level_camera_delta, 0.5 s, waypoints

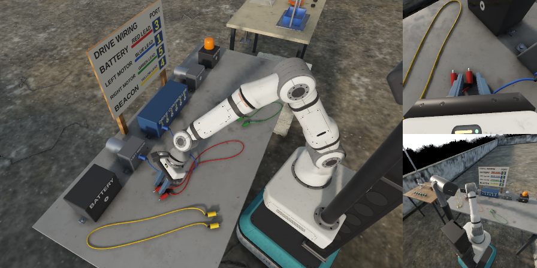R -164 834 449, -48 81 -34, -56 1 83, 30. Base. Camera 852, -1 77 64, 100 1 0

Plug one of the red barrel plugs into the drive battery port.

R500500500500500500470 B500500500
